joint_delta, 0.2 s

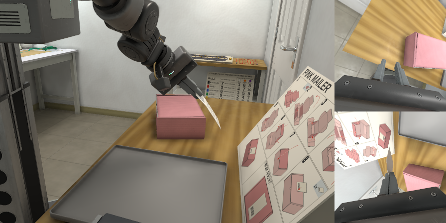R joints 91 57 -119 129 -19 -43 38, 535 -245 193, 69 30 -65, -70 7 -71, 0. L joints 93 52 -122 136 -42 -39 -25, 433 243 135, 42 -25 -87, -9 -97 24, 26. Torso joints 777. Base. Camera 431 -897 383, 4 94 -35, 100 -3 3

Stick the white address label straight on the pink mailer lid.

R499385495514465421590501 L498501500500502498497500 B500500500
